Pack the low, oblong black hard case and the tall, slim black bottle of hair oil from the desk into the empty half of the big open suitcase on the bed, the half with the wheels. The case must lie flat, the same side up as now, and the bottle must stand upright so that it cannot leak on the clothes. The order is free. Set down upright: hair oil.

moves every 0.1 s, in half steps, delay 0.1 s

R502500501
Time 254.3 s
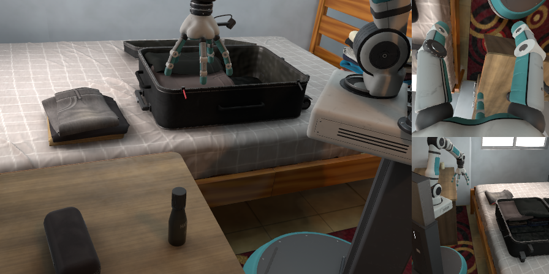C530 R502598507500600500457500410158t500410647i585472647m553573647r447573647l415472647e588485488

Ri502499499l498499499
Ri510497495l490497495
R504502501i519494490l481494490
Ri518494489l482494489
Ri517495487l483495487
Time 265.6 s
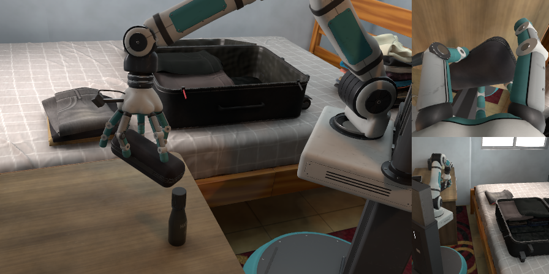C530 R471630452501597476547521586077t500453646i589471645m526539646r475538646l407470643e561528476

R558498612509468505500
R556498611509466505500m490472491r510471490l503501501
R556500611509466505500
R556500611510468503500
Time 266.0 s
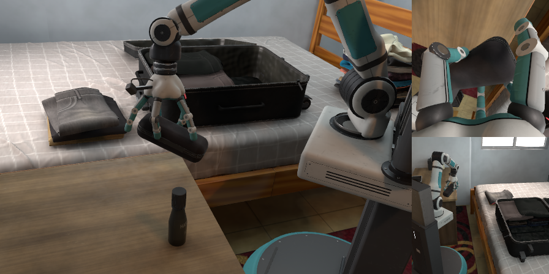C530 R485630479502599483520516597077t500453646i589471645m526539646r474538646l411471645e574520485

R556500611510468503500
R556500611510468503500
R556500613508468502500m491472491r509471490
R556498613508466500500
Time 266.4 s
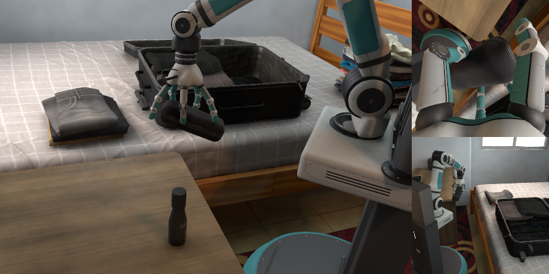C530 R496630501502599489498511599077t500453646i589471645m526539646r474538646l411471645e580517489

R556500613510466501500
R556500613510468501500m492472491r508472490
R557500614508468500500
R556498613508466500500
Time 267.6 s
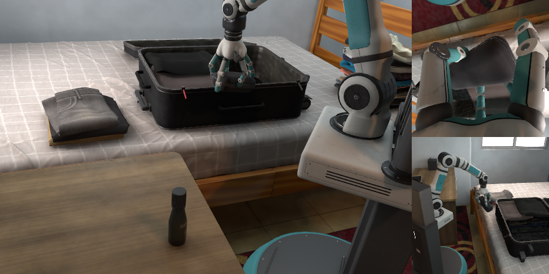C530 R535629578503600509427496568077t500453646i589471645m526538646r474538646l411471645e592517508

R556500613510468495500
R555500615510468495500m495472492r506471490
R555500615510468495500
R556500613510468495500
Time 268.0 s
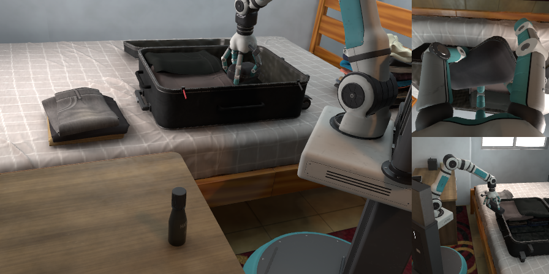C530 R547629603504599516412496547077t500453646i589471645m527538646r474538646l411471645e592520517

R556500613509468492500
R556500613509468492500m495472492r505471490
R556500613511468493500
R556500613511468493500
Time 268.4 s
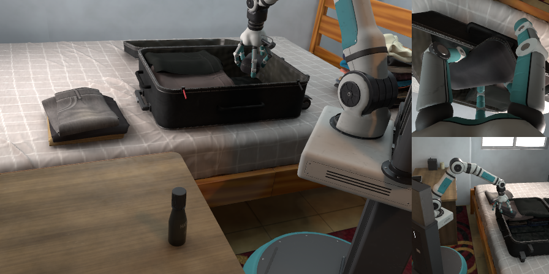C530 R560629628504597522403499524077t500453646i589471645m527538646r474538646l411471645e594527529

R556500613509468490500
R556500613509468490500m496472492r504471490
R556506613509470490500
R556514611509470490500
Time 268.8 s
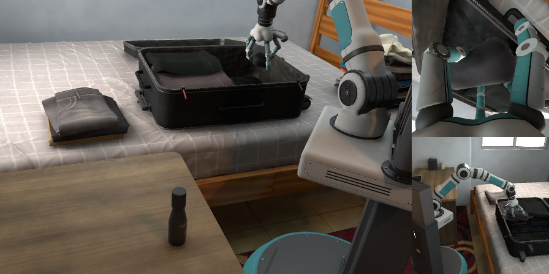C530 R572630653505596528400505499077t500453646i589471645m527538646r474537646l411471645e596537543

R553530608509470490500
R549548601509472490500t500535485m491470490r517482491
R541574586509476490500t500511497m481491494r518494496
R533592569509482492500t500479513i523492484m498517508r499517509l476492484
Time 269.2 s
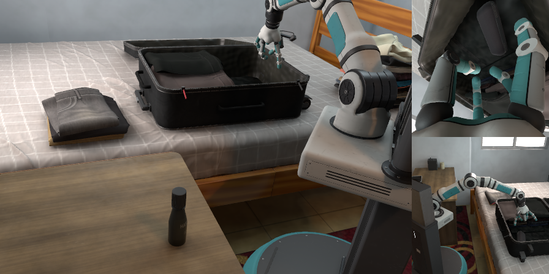C530 R582637673505594533403512481020t500488632i589471645m520510638r485512637l411471645e599550554

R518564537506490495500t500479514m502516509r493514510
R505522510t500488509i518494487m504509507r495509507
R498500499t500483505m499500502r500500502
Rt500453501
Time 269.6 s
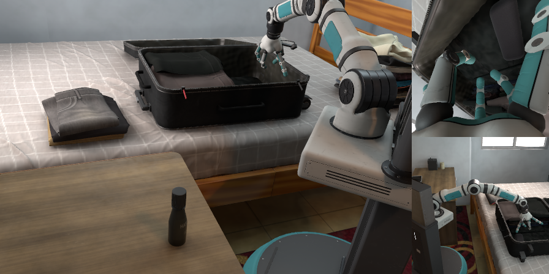C530 R585647680506593536405516475044t500470647i612463630m518524646r483524646l388463630e600561561

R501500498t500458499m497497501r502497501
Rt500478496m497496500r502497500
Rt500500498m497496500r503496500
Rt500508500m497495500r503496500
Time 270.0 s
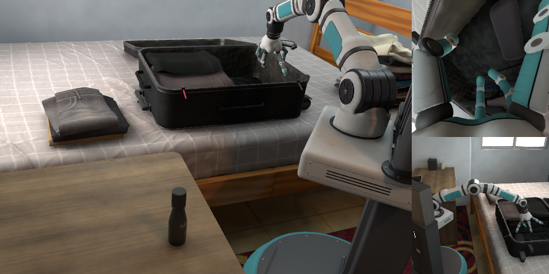C530 R585647680506593536404516475064t500430647i613463629m514519647r485520647l387463629e600561561

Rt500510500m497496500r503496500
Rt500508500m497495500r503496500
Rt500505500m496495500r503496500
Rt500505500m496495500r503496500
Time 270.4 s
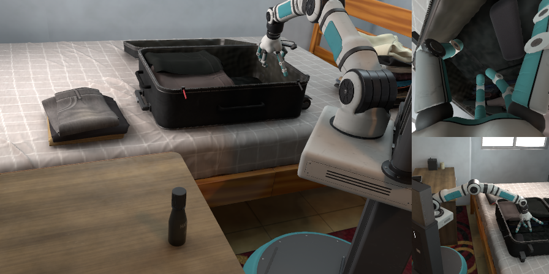C530 R585647680506593536404516475049t500440647i613463629m510514647r489516647l387463629e600561561

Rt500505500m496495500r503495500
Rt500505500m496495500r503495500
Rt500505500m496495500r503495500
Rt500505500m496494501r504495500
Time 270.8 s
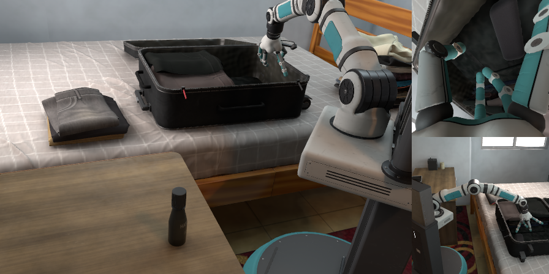C530 R585647680506593536404516475036t500446647i613463629m506509648r492511647l387463629e600561561

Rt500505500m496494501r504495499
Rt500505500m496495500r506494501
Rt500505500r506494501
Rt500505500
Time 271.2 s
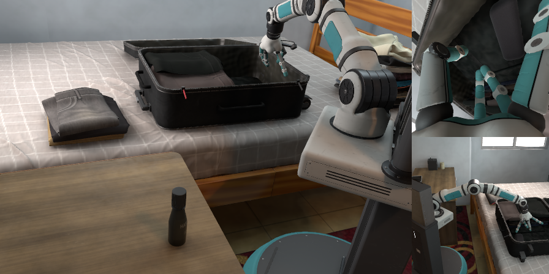C530 R585647680506593536404516475028t500451647i613463629m506504650r493507650l387463629e600561561

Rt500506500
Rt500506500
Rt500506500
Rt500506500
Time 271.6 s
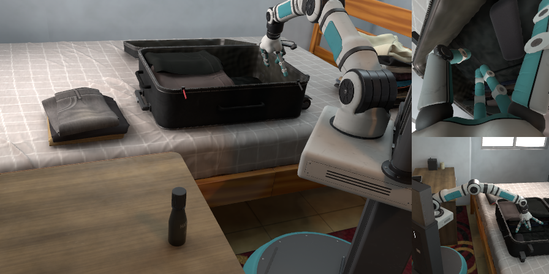C530 R585647680506593536404516475021t500460647i613463629m506502650r494505651l387463629e600561561

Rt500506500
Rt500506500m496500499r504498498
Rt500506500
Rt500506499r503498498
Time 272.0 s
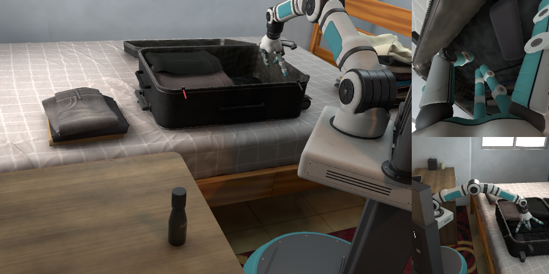C530 R585647680506593536404516475015t500467647i613463629m506502650r494505651l387463629e600561561

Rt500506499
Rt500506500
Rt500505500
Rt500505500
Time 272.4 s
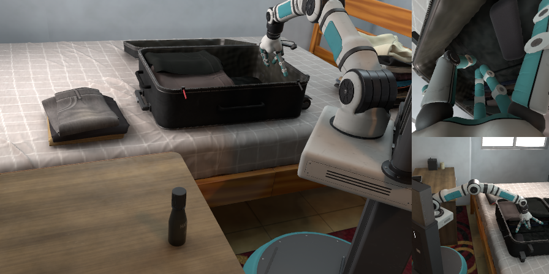C530 R585647680506593536404516475010t500475647i613463629m506502650r494505650l387463629e600561561

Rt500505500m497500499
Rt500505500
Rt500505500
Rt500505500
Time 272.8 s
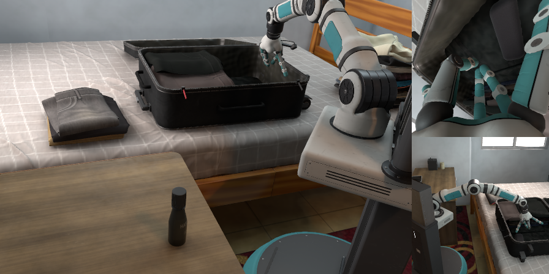C530 R585647680506593536404516475006t500481646i613463629m506502649r494504650l387463629e600561561

Rt500505500
Rt500505500
Rt500488498i501500499m502508502r497508502l496499496
Rt500488499
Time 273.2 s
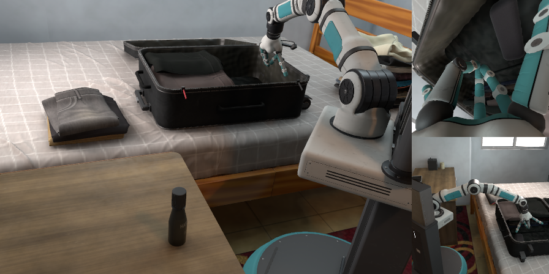C530 R585647680506593536404516475003t500486647i613463629m506502649r493505650l387463629e600561561

Rt500485501m502508502r497508502
Rt500479503m504507502r494510503
Rt500479502i499500500m504507501r492512504l499500499
Rt500479500m504507501r491513504
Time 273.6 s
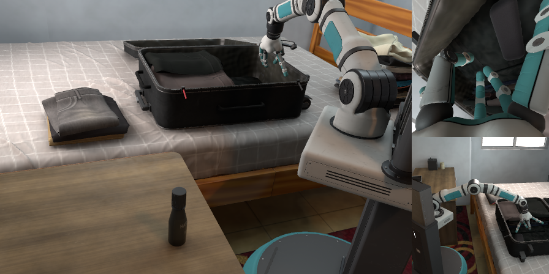C530 R585647680506593536404516475038t500458648i613463628m510512652r487518654l384462625e600561561

Rt500481499i499501501m504507501r491513503
Rm504507500r492510501
Rt500493499m505506500r493509501
Ri499500500m505506500r493510500
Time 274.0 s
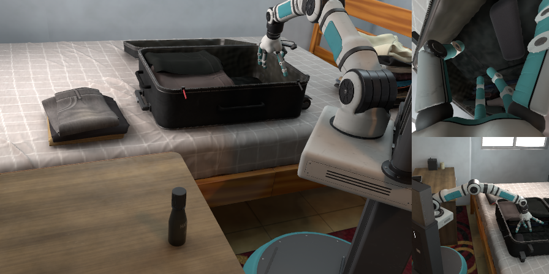C530 R585647680506593536404516475067t500440647i612464629m514520652r477531657l383462625e600561561

Rm505506500r492511500
Rm504506499r493510499
Rm504506499r492511499
Rm504506499r491512499
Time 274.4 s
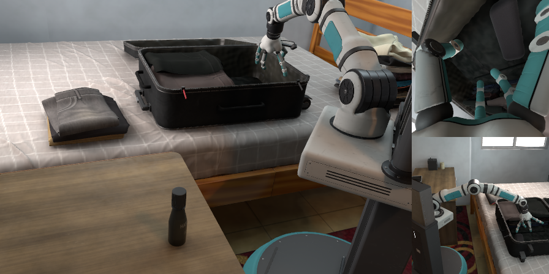C530 R585647680506593536404516475083t500439647i610464630m520527651r468544657l383462625e600561561

Rm504506499r491513498
R499500496m504506498r493511497
Rm504506498r494508497
R499500496m505506498r493510497
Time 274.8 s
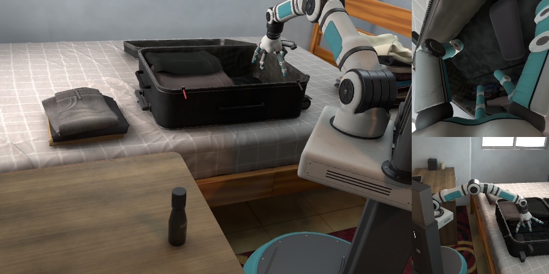C530 R585647680506593536404516475099t500439647i610464630m524534649r459557654l383462625e600561561

Rm506508499r491512496
Rm507509499r492511495
Ri501500499m505507498r496506496
Rm506509498r496506496
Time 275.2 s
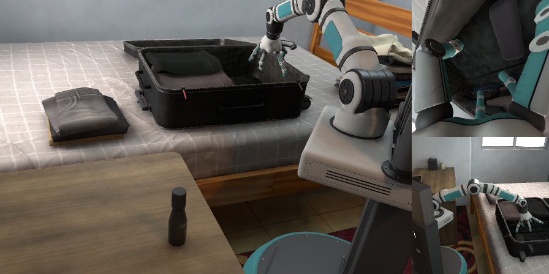C530 R585648679506593536404516475117t500439647i610464630m531543648r450569649l383462625e600561561

Rm505507499r493510494
Rr491513492
Ri502499499r491512492
Rr492511491
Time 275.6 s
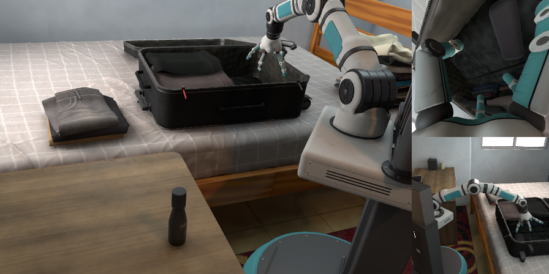C530 R585648679506593536404516475132t500439647i611464630m536549647r441581642l383462625e600561561

Rr492510491
Rr493510491
Rr494508493
hold
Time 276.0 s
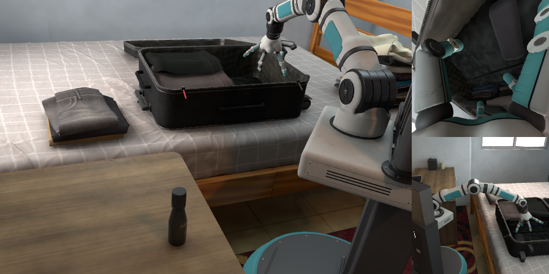C530 R585648679506593536404516475143t500439647i612464629m536550647r432593631l383462625e600561561

Rt500501500
Rr500500499
Rt500502499
Ri501500499r499501498l498499498
R501500496499508504500t500502499r500500499
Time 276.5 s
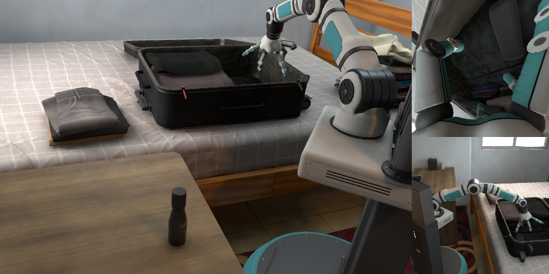C530 R585648679506593536404516475142t500441646i612464629m536550647r431595629l383462625e600561561

R499502496498518508500t500502499
R498504493497528511500t500502499
R497506491498536514500t500502499r499501499
R499506491497540516500t500502500i499500500
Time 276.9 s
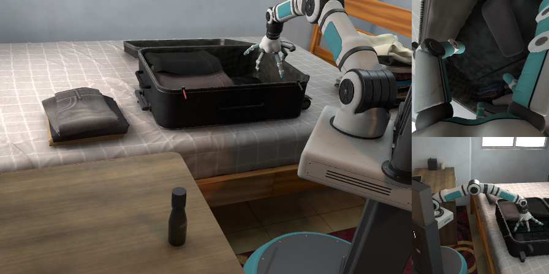C530 R585648679505594533401509491139t500443645i613463628m536550647r433592631l383462624e600562561

R499506491495542515500t500501500
R499506491495542515500i499500500r499501499
R497506491495542515500t500499500r499501499
R497508491495542515500r499501499
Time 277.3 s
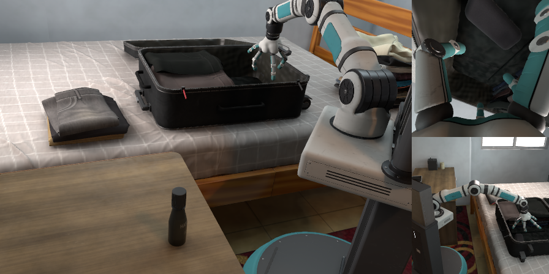C530 R584650677504596528404496527139t500444645i609464631m536550647r432594630l383462624e600564562

R499508491494542513500i502500499r499501499
R499506491494542513500i502500499
R497508491496542513500
R497510491495542511500
